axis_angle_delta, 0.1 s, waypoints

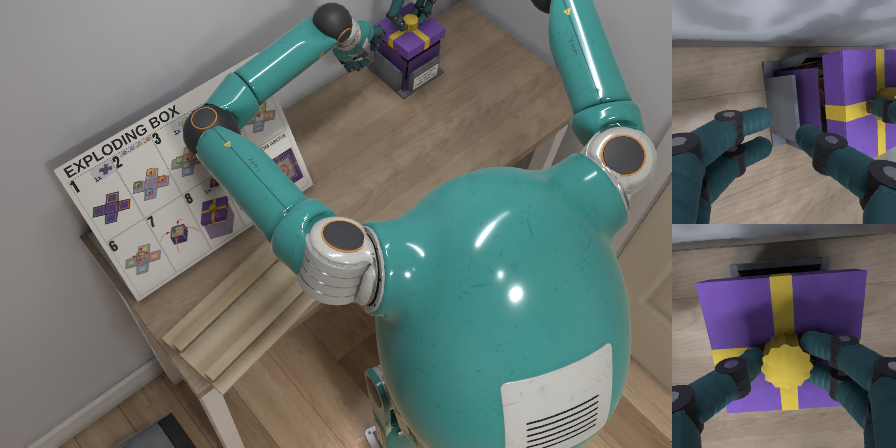R 653 -148 931, -1 -3 -100, 30 -95 3, 23, tips 0 -20 145, 12 19 146, -12 20 147. L 610 -33 919, 36 -46 -81, 12 -84 53, 15, tips 0 17 145, 12 -16 147, -12 -16 147. Base. Camera -392 416 2021, 49 -18 -85, -36 -93 0

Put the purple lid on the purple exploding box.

right position: -0.9 -0.1 -1.0; rotation: -0.23 -0.97 0.07 5.8; gripper: 0.9; thumb: 0.0 1.6 -0.6; index: 0.0 -1.1 -0.3; middle: 0.0 -1.3 -0.4
left position: 0.0 -0.1 0.0; rotation: 0.55 0.48 0.68 0.3; gripper: 1.5; thumb: 0.0 0.0 0.0; middle: 0.0 0.0 -0.1
base: 0.0 0.0 0.0
